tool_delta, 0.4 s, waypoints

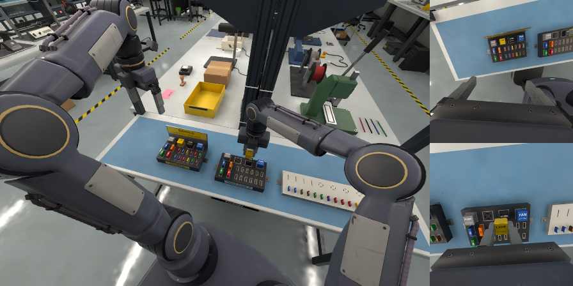R 145 543 413, 0 100 0, 96 0 -27, 27. L -218 313 437, 0 100 0, 85 0 -52, 110. Base. Camera 650, 0 76 65, 100 0 0

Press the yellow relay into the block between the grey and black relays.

R502459536500500500473 L500500500 B500500500
